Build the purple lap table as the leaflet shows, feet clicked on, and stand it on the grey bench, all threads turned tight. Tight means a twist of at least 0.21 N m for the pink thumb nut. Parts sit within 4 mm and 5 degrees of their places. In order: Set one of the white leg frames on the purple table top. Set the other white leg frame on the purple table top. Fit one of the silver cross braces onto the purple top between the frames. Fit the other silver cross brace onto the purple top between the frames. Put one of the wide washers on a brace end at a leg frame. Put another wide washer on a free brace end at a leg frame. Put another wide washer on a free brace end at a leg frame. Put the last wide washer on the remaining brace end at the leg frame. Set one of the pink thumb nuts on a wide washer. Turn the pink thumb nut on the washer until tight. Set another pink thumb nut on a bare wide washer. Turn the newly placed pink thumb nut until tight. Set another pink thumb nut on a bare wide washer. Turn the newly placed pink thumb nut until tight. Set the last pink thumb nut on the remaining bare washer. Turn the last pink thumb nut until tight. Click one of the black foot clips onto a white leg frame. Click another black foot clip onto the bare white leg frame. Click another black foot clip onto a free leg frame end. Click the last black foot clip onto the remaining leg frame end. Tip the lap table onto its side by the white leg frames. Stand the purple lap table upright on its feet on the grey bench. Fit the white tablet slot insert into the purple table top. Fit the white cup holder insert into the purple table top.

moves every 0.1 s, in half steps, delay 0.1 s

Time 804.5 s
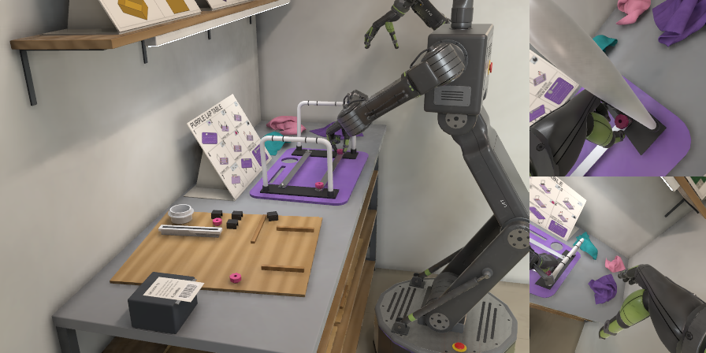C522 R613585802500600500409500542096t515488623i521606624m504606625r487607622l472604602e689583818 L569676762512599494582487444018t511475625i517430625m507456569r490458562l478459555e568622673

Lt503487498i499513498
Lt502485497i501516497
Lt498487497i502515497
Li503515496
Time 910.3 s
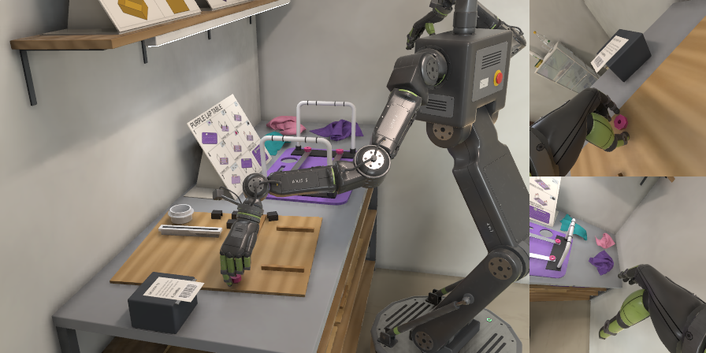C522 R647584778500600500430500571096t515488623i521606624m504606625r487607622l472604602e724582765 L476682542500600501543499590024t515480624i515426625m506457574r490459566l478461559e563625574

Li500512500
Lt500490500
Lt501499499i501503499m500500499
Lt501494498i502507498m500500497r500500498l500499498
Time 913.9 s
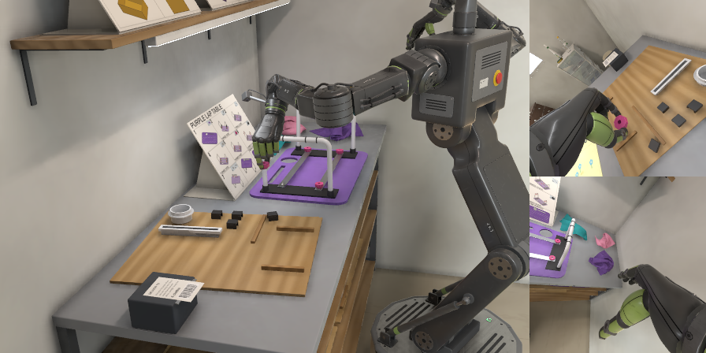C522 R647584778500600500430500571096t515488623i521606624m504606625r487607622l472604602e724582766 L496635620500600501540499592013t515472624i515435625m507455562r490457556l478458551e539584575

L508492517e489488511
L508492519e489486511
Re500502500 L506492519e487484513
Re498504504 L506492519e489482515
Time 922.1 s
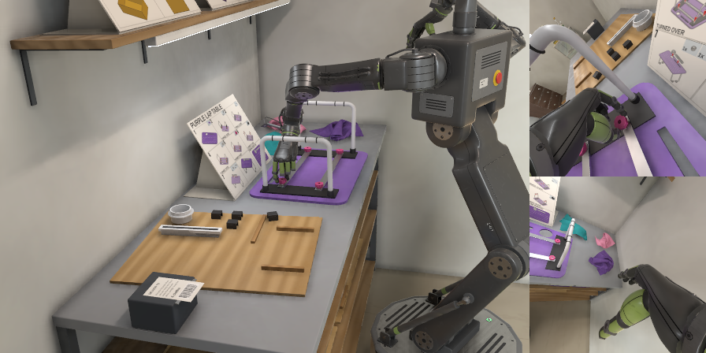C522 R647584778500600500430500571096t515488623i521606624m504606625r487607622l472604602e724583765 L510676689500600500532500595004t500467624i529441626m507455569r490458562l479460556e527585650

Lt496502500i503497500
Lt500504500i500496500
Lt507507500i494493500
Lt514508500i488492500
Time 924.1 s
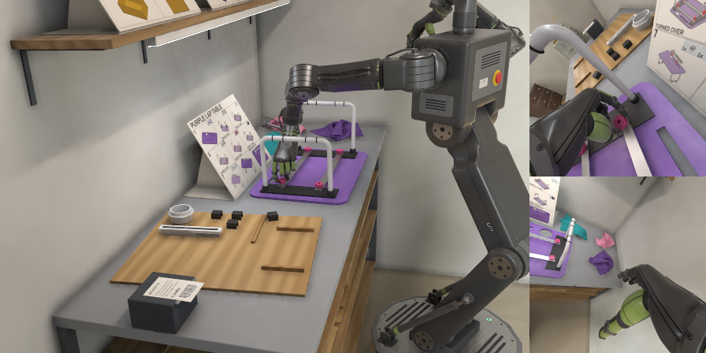C522 R647584778500600500430500571096t515488623i521606624m504606625r487607622l472604602e724582765 L509676689500600501532499595004t500467624i530441625m507455569r490458562l479460556e528585650

Lt498503500i502496500
Lt503506500i496493500
Lt511508500i490492500
Lt515507500i485493500
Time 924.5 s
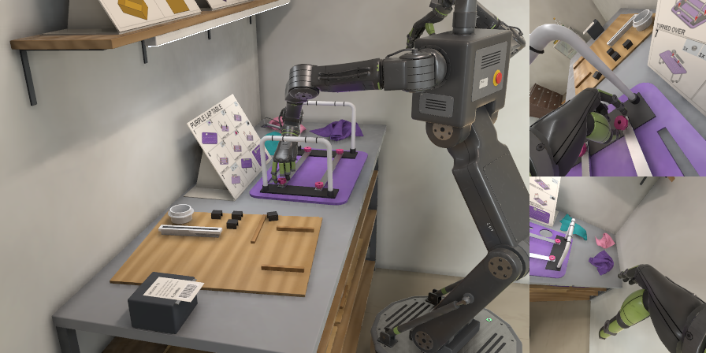C522 R647584778500600500430500571096t515488623i521606624m504606625r487607622l472604602e724582765 L509676688500600500532500595013t502473624i527434625m507455569r490458562l479460556e527585650

Lt513503500i488497500
Lt508496499i494504499
Lt504489498i499512498
Lt502484497i501516497
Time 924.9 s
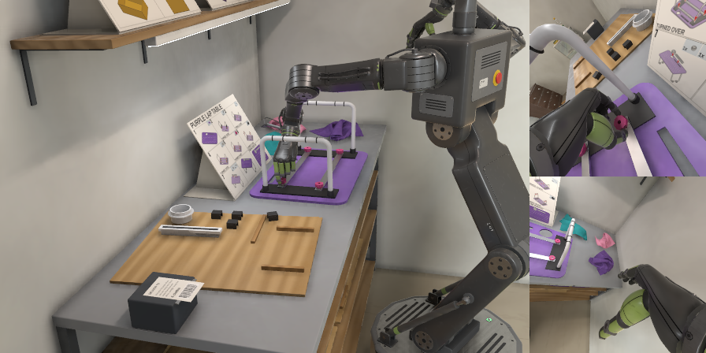C522 R647584778500600500430500571096t515488623i521606624m504606625r487607622l472604602e724582765 L509676689500600500532500595015t515474624i516433625m507455569r490458562l479460556e528585650

Lt498485497
Li503515497
Lt497485496i504515496
Lt497484496i504515495
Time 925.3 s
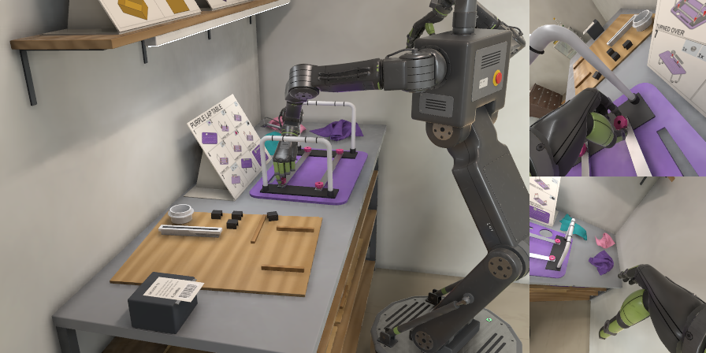C522 R647584778500600500430500571096t515488623i521606624m504606625r487607622l472604602e724582765 L509676689500600500532500595013t512473624i518434626m507455569r490458562l479460556e527585650

Lt497483496i504516495
Lt498482497
Lt499482497i502516496
Lt501482498i500516496
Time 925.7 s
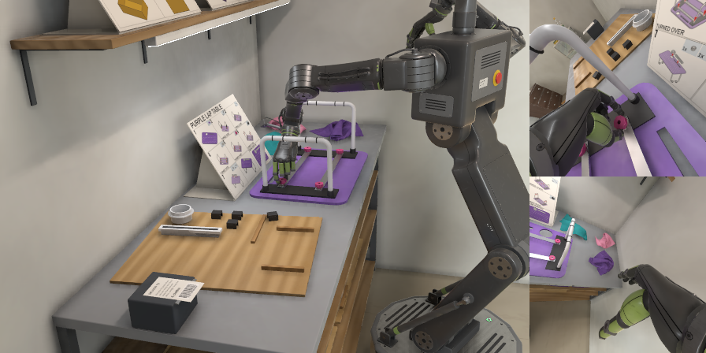C522 R647584778500600500430500571096t515488623i521606624m504606625r487607622l472604602e724582765 L509676689500600500532500595009t504470624i524437626m507455569r490458562l479460556e528585650

hold
Lt497498500i504502500
Lt496501500i505499500
Lt496502500
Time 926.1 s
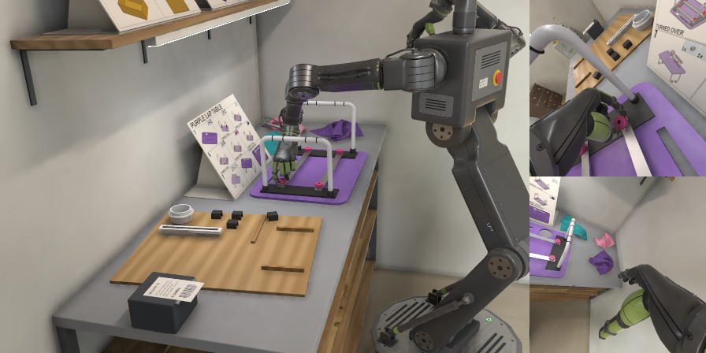C522 R647584778500600500430500571096t515488623i521606624m504606625r487607622l472604602e724582765 L509676689500600500532500595006t499468625i530439626m507455569r490458562l479460556e527585650

L500500496t500504500i499496500
Lt508507500i492493500
Lt515508500i487492500
Lt515506500i486494500
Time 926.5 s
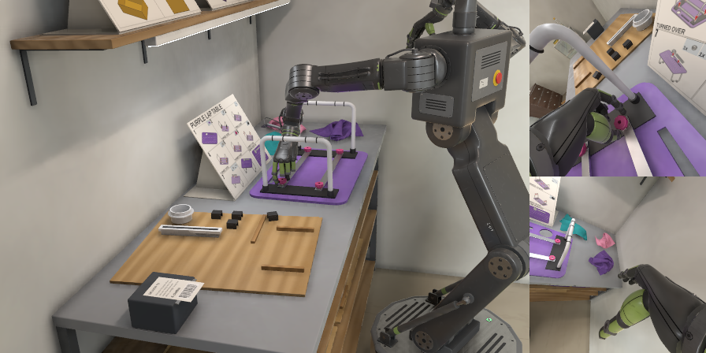C522 R647584778500600500430500571096t515488623i521606624m504606625r487607622l472604602e724582765 L509676688500600500532500595015t505474625i524432626m507455569r490458562l479460556e527585650

Lt510500499i491501499
Lt505491498i497509498
Lt502485497i501515497
Lt498485497i502515497
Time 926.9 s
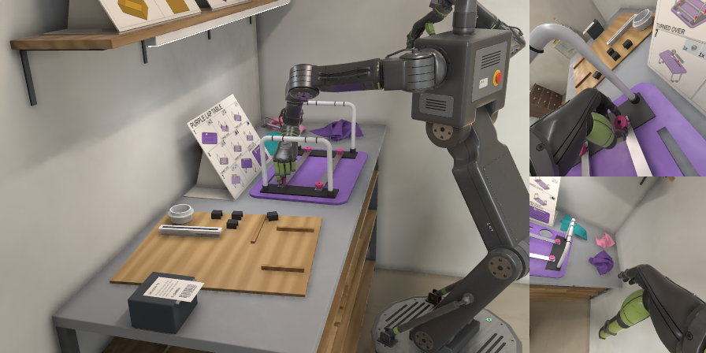C522 R647584778500600500430500571096t515488623i521606624m504606625r487607622l472604602e724582765 L509676688500600500532500595013t515473624i515434625m507455569r490458562l479460556e527585650

hold
Lt497486497i503514496
Lt497485497i504515496
Lt497484497i504515496
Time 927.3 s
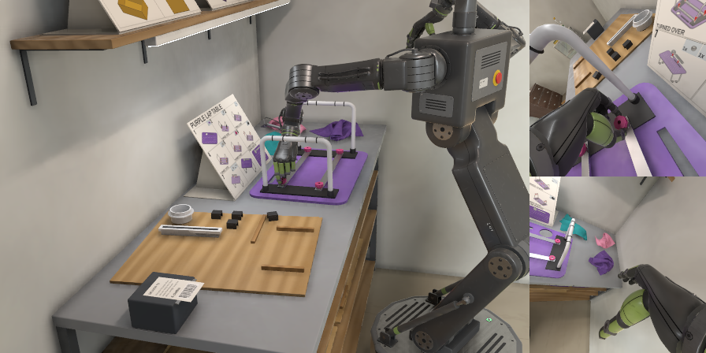C522 R647584778500600500430500571096t515488623i521606624m504606625r487607622l472604602e724582765 L509676689500600500532500595012t511472624i518435626m507455569r490458562l479460556e528585650

Lt498483497i504515496
Lt499483497i503516496
Lt500482497i502516496
Li500516495
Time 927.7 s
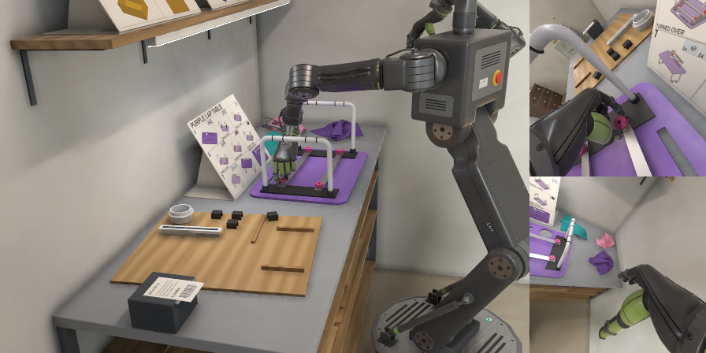C522 R647584778500600500430500571096t515488623i521606624m504606625r487607622l472604602e724582765 L509676689500600500532500595007t504469624i526438626m507455569r490458562l479460556e527585650

Lt496497500i503503500
Lt496500500i504500500
Lt495502500i504498500
Lt499503499i502496499
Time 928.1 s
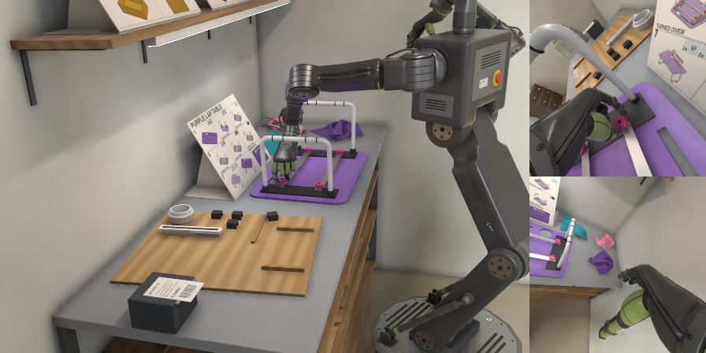C522 R647584778500600500430500571096t515488623i521606624m504606625r487607622l472604602e724582765 L510676688500600500532500595006t498468624i531440626m507455569r490458562l479460556e527585650

Lt505506500i495493500
Lt512508500i488492500
Lt515507500i485493500
Lt512502499i489499499
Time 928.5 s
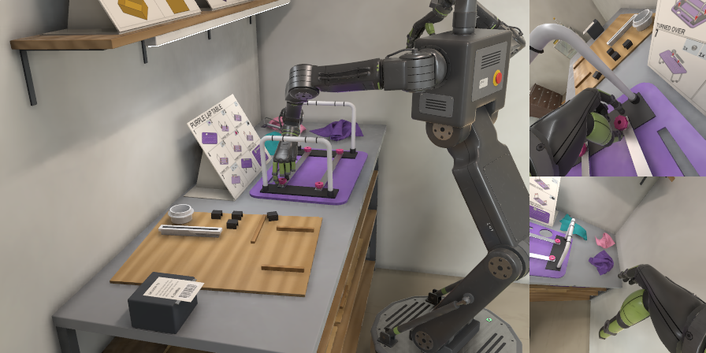C522 R647584778500600500430500571096t515488623i521606624m504606625r487607622l472604602e724582765 L509676688500600500532500595017t508475624i521431626m507455569r490458562l479460556e527585650

Lt507495499i495506499
Lt503487498i499513498
Lt502485497i501515497
Lt498486497i502514497
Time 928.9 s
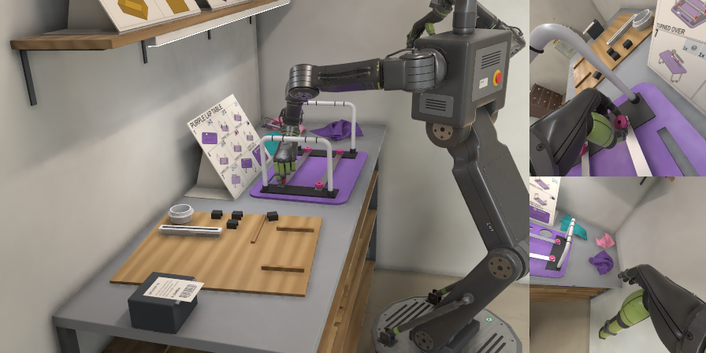C522 R647584778500600500430500571096t515488623i521606624m504606625r487607622l472604602e724582765 L509676689500600500532500595013t515472624i515435625m507455569r490458562l479460556e527585650

Li503514496
Lt497486497i504514496
Lt497485497i505514496
Lt497484497i505515496
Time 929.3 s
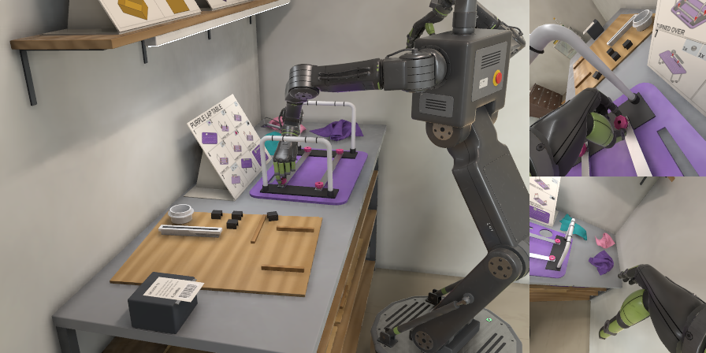C522 R647584778500600500430500571096t515488623i521606624m504606625r487607622l472604602e724582765 L509676689500600500532500595012t510472624i519435626m507455569r490458562l479460556e528585650

Lt498483497i504515496
Lt500483497i502516495
Lt501483498i500516496
hold
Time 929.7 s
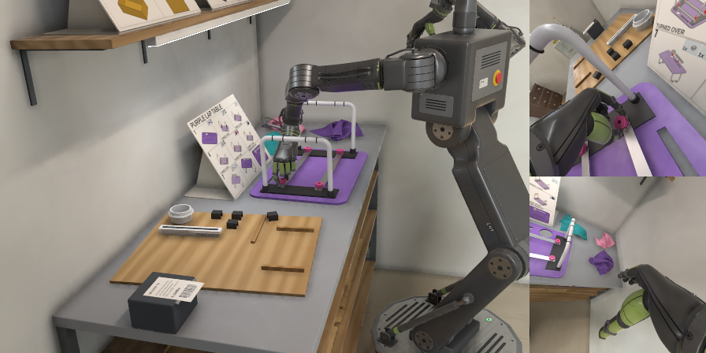C522 R647584778500600500430500571096t515488623i521606624m504606625r487607622l472604602e724582765 L510676689500600500532500595005t502468624i528440625m507455569r490458562l479460556e527585650

Lt497499500i503501500
Lt496502500i504498500
Lt497503500i503496500
Lt502505500i498494500
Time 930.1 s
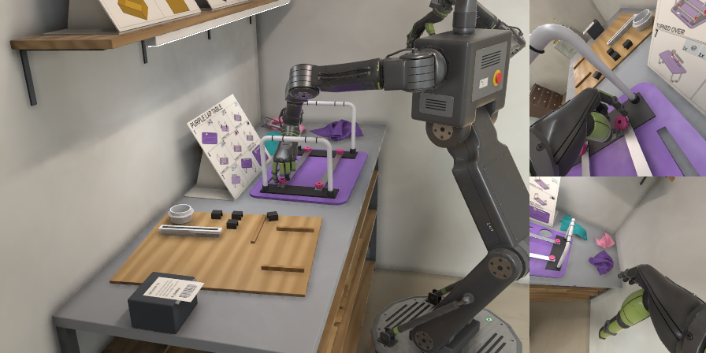C522 R647584778500600500430500571096t515488623i521606624m504606625r487607622l472604602e724582765 L509676688500600500532500595006t498469624i532439626m507455569r490458562l479460556e527585650

Lt509507500i491492500
Lt515508500i486493500
Lt514504500i487496500
Lt509498499i492503499
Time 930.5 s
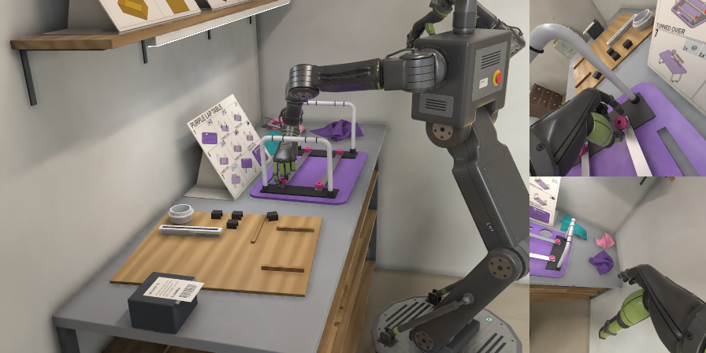C522 R647584778500600500430500571096t515488623i521606624m504606625r487607622l472604602e724582765 L509676688500600500532500595018t511476625i519431626m507455569r490458562l479460556e527585650

Lt504490498i497510498
Lt502485497i501515497
Lt498486497i502514497
Lt498486497
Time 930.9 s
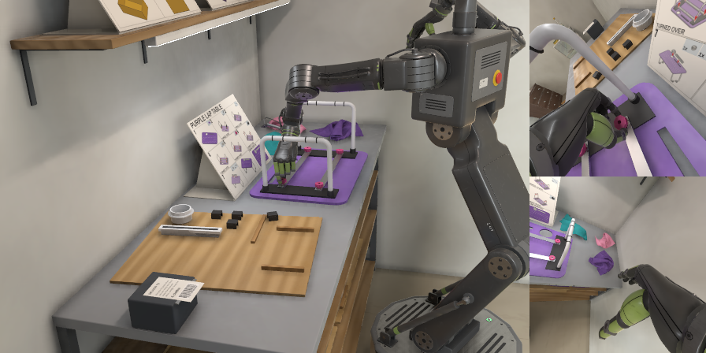C522 R647584778500600500430500571096t515488623i521606624m504606625r487607622l472604602e724582765 L509676689500600500532500595013t514473624i516435625m507455569r490458562l479460556e527585650

Lt498486497i503514496
Lt497485497i504514496
Lt497484497i505515496
Lt497483497i504515496
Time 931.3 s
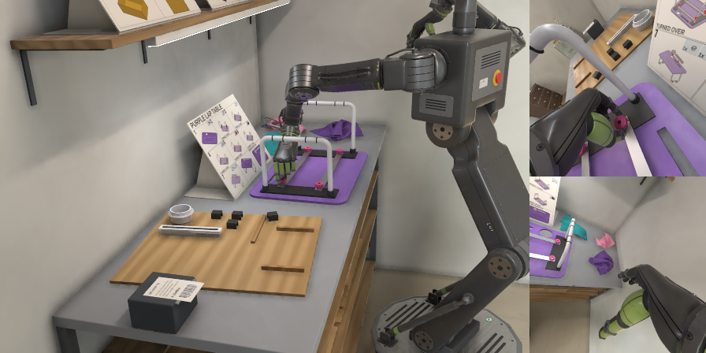C522 R647584778500600500430500571096t515488623i521606624m504606625r487607622l472604602e724582765 L509676689500600500532500595012t509472625i520435626m507455569r490458562l479460556e527585650

Lt499482497i503516496
Lt500482497i501516496
Li499516495
Lt497497500i503503500
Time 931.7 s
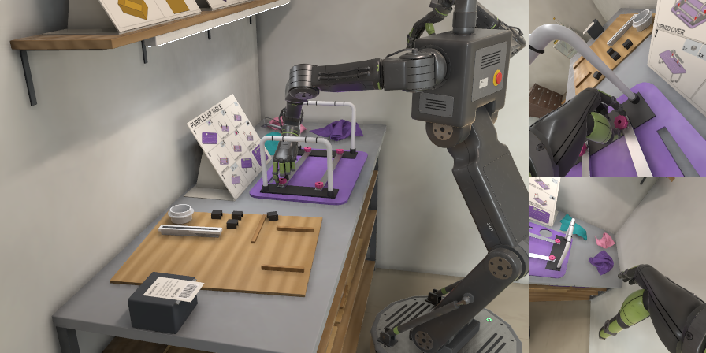C522 R647584778500600500430500571096t515488623i521606624m504606625r487607622l472604602e724582765 L510676689500600500532500595005t502468624i528440626m507455569r490458562l479460556e527585650

Lt496500500i504499500
Lt496501500i504498500
Lt500503500i500496500
Lt507507500i494493500
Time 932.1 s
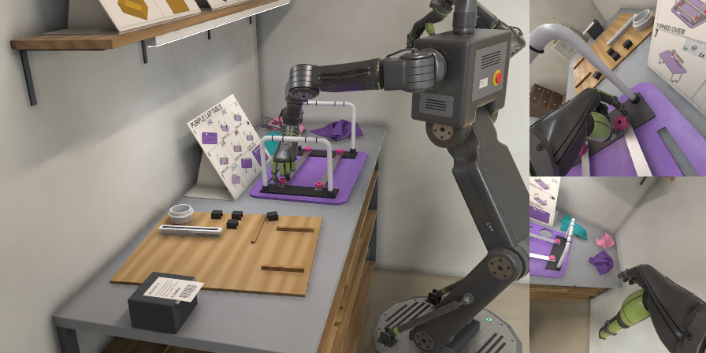C522 R647584778500600500430500571096t515488623i521606624m504606625r487607622l472604602e724582765 L509676688500600500532500595007t498469624i532438626m507455569r490458562l479460556e527585650

Lt513508500i487492500
Lt515507500i485494500
Lt511501499i490500499
Lt506493498i496508498
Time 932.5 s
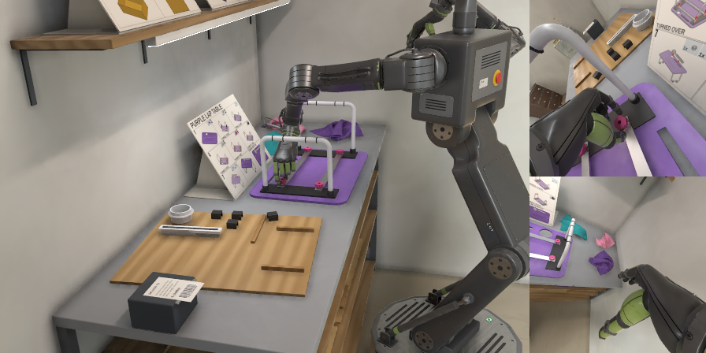C522 R647584778500600500430500571096t515488623i521606624m504606625r487607622l472604602e724582765 L509676688500600500532500595019t513476624i516431626m507455569r490458562l479460556e527585650

Lt502486497i500514497
Lt501484497i501515497
Lt498486497i502514497
Lt498486497i503514496
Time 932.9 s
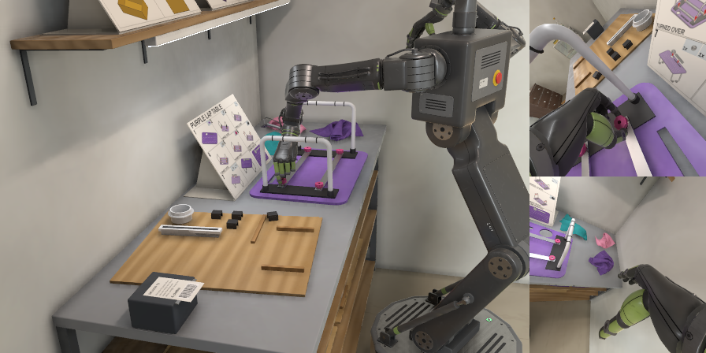C522 R647584778500600500430500571096t515488623i521606624m504606625r487607622l472604602e724582765 L509676689500600500532500595013t514473624i515435626m507455569r490458562l479460556e527585650

Lt497485497i504514496
Lt497484497i505515496
Lt497483497i505515496
Lt498482497i504516496
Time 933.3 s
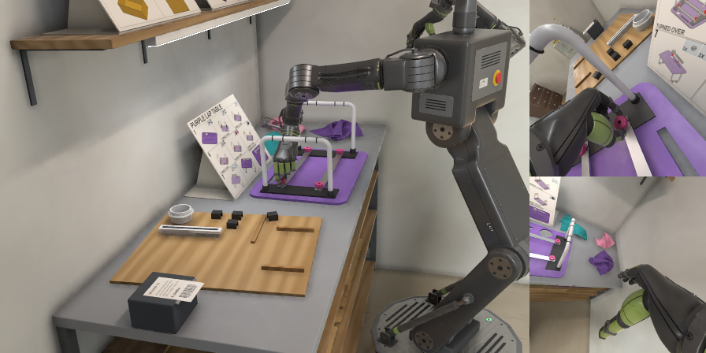C522 R647584778500600500430500571096t515488623i521606624m504606625r487607622l472604602e724582765 L509676689500600500532500595011t508472625i522436626m507455569r490458562l479460556e527585650

Lt499482497i501516496
Lt501482497i499516495
Li498516495
Lt496498500i504501500
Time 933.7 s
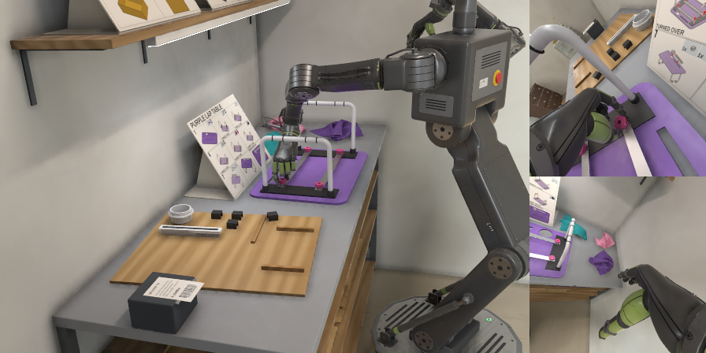C522 R647584778500600500430500571096t515488623i521606624m504606625r487607622l472604602e724582765 L509676689500600501532499595005t501468624i528440626m507455569r490458562l479460556e527585650

Lt495501500i505498500
Lt497503500i502496500
Lt503505500i496493500
Lt511507500i489492500
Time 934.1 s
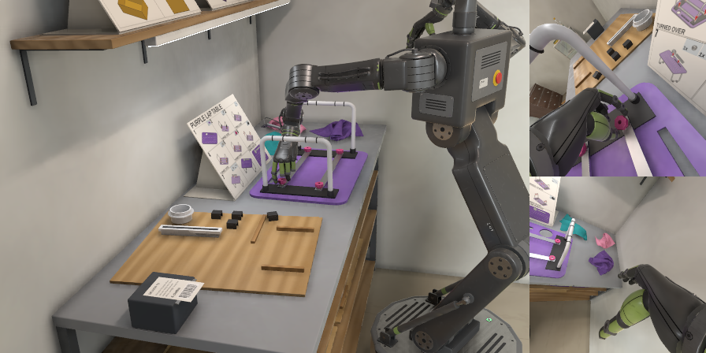C522 R647584778500600500430500571096t515488623i521606624m504606625r487607622l472604602e724582765 L510676688500600500532500595009t498470624i531437626m507455569r490458562l479460556e527585650

Lt516507500i486493500
Lt513504499i488498499
Lt508497499i494505499
Lt503488498i498512498
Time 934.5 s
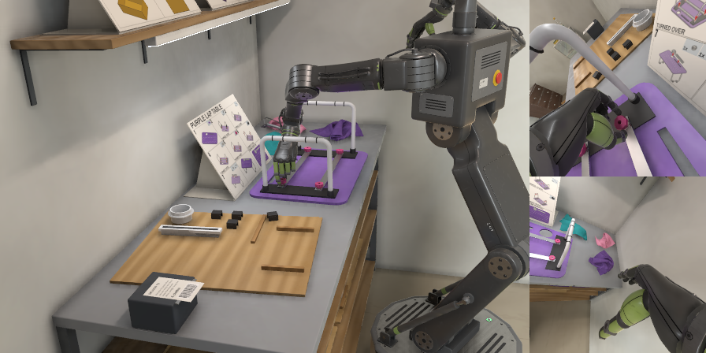C522 R647584778500600500430500571096t515488623i521606624m504606625r487607622l472604602e724582765 L509676688500600500532500595017t514476624i516432625m507455569r490458562l479460556e527585650

Lt502484497i501515497
Lt498485497i502515497
L500500498i503515496
Lt498485496i504515496
Lt497484496i504515495
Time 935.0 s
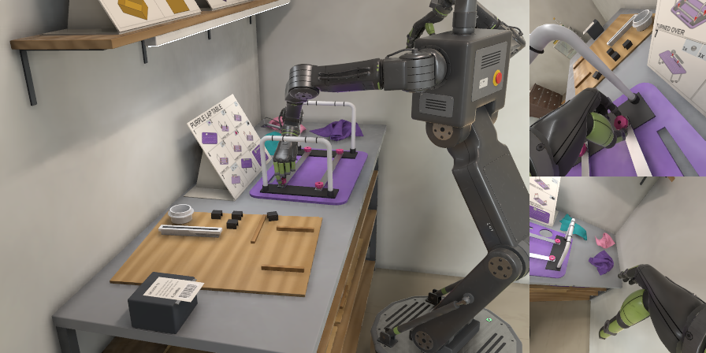C522 R647584778500600500430500571096t515488623i521606624m504606625r487607622l472604602e724582765 L509676689500600500532500595014t513473624i516434626m507455569r490458562l479460556e528585650

Lt497483497i504516496
Lt497482497i503516496
Lt499482497i503516496
Lt501482497i501516495
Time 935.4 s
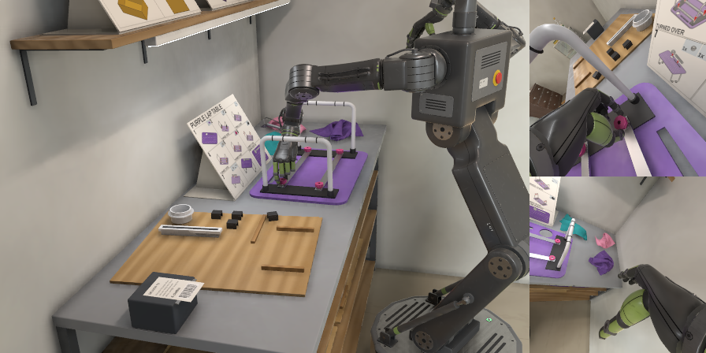C522 R647584778500600500430500571096t515488623i521606624m504606625r487607622l472604602e724582765 L509676689500600500532500595010t505470624i523436626m507455569r490458562l479460556e528585650

Lt503483498i499516496
Lt497498500i503502500
Lt496501500i504499500
Lt497502500i504498500
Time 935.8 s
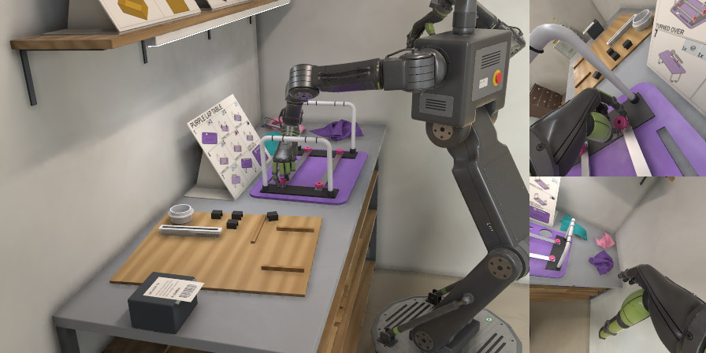C522 R647584778500600500430500571096t515488623i521606624m504606625r487607622l472604602e724582765 L509676689500600500532500595005t500467624i529440626m507455569r490458562l479460556e528585650

Lt501505500i500495500
Lt508508500i493493500
Lt514508500i486492500
Lt515506500i486495500
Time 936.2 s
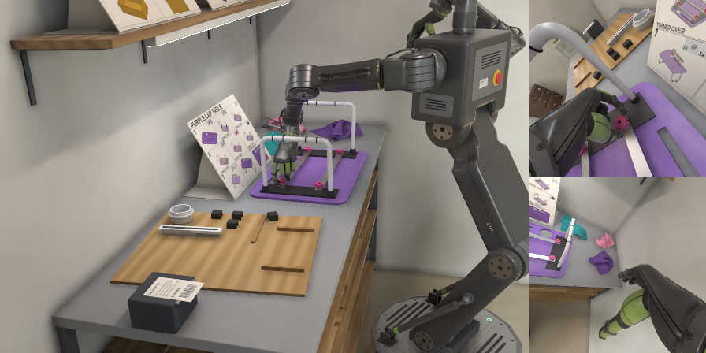C522 R647584778500600500430500571096t515488623i521606624m504606625r487607622l472604602e724582765 L510676689500600500532500595013t503473624i527434626m507455569r490458562l479460556e528586650

Lt510499499i491501499
Lt505491498i497509498
Lt502485497i500515497
Lt498486497i502515497
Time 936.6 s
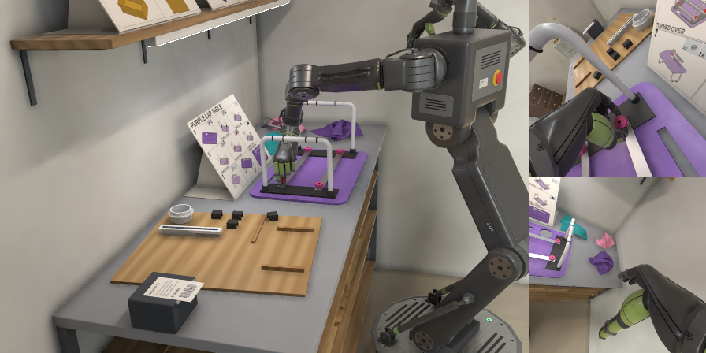C522 R647584778500600500430500571096t515488623i521606624m504606625r487607622l472604602e724582765 L509676689500600500532500595014t515473624i516433625m507455569r490458562l479460556e528586650

hold
Lt497486497i503514496
Lt498485497i504515496
Lt497484497i504515496
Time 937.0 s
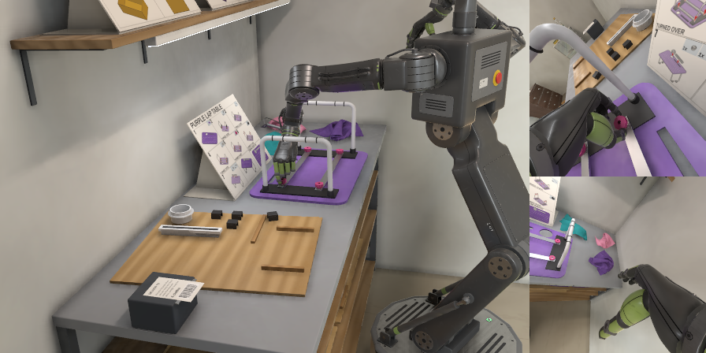C522 R647584778500600500430500571096t515488623i521606624m504606625r487607622l472604602e724582765 L509676689500600500532500595012t512472624i517435626m507455569r490458562l479460556e528586650

Li504515496
Lt499483497i503516495
Lt500483498i502516496
Lt501483498i500516496
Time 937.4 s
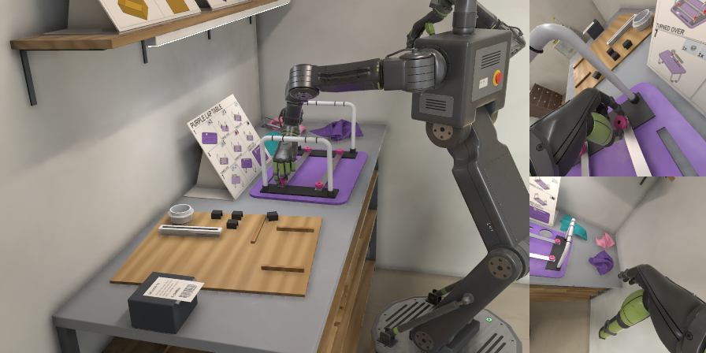C522 R647584778500600500430500571096t515488623i521606624m504606625r487607622l472604602e724582765 L509676689500600500532500595008t505469624i525438626m507455569r490458562l479460556e528586650

Lt497497500i503503500
Lt496500500i503499500
Lt496502500i504497500
Lt498503500i501496500
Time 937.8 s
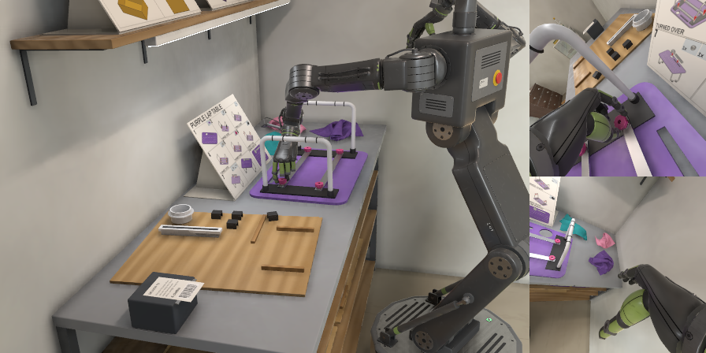C522 R647584778500600500430500571096t515488623i521606624m504606625r487607622l472604602e724582765 L509676689500600500532500595005t499468624i530440626m507455569r490458562l479460556e528586650

Lt505506500i495493500
Lt512508500i488492500
Lt515507500i485494500
Lt512503499i489499499
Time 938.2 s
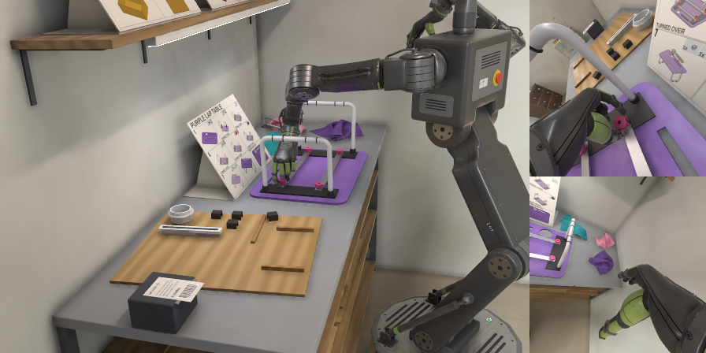C522 R647584778500600500430500571096t515488623i521606624m504606625r487607622l472604602e724582765 L509676689500600500532500595016t506474625i523432626m507455569r490458562l479460556e528586650

Lt507495499i495506499
Lt503487497i500513497
Lt502484497i502515497
Lt498486497i502514497
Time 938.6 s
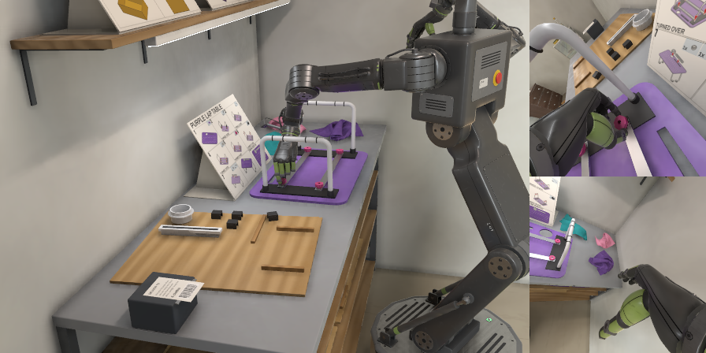C522 R647584778500600500430500571096t515488623i521606624m504606625r487607622l472604602e724582765 L509676689500600500532500595013t515473624i516434625m507455569r490458562l479460556e528586650

hold
Lt497486497i503514496
Lt497485497i504515496
Lt497484497i505515496
